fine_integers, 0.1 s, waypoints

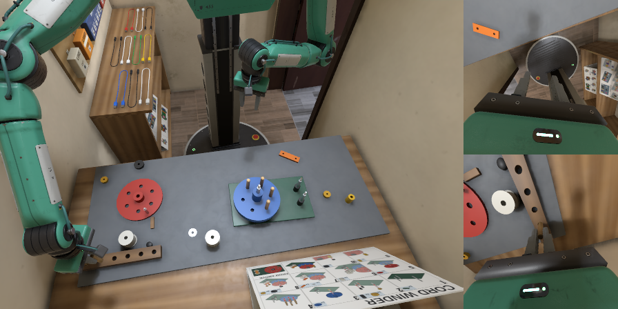R 630 -545 84, 0 0 -100, 97 -25 0, 10. L 246 27 182, 0 0 -100, -55 -83 0, 44. Base. Camera 878 -198 851, -54 14 -83, 24 97 0
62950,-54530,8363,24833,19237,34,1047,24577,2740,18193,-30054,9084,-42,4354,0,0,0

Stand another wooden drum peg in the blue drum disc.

62894,-54160,9751,24867,19265,70,46,24526,2756,18168,-30094,9014,80,4354,56,-32,4
